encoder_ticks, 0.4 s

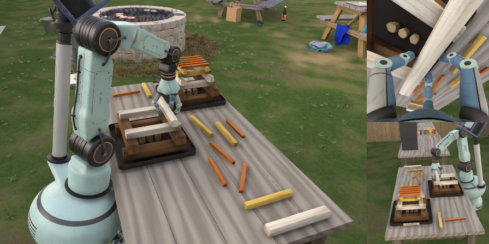R joints -17 -8 115 -4 62 34, 346 96 147, 0 0 -100, 97 -26 0, 55, tips 0 -39 146, 28 18 146, -28 19 146. Torso joints 80. Base. Camera -246 -858 763, 49 70 -52, 82 -57 2
1851,1952,3353,1997,2748,2434,55,0,-39,146,28,18,146,-28,19,146,80,0,0,2048

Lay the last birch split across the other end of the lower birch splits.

1854,1937,3334,1999,2782,2428,57,0,-37,146,31,18,147,-30,18,146,80,0,0,2048
